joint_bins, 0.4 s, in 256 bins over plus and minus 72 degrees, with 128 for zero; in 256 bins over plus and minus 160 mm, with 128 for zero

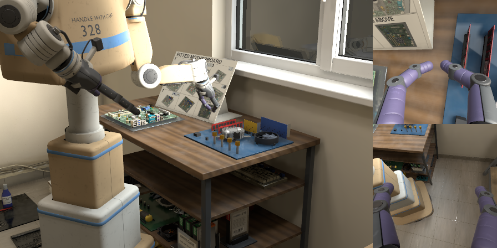R joints 24 90 -24 117 -52 34 153, 324 -312 369, 19 74 -65, 93 -35 -12, 126, tips 0 -74 146, 0 74 147. L joints 7 -3 51 95 52 -57 51, 191 640 90, 2 54 -84, 92 -33 -19, 10, tips 0 17 145, 0 -10 144. Torso joints 627. Base. Camera 921 -1224 651, -39 87 -30, 91 41 -1

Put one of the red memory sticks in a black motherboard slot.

128 128 128 128 128 128 128 255 128 128 128 128 128 128 130 119 126 124 106 146 146 37 128 126 127 128 127 128 127 128 128 128
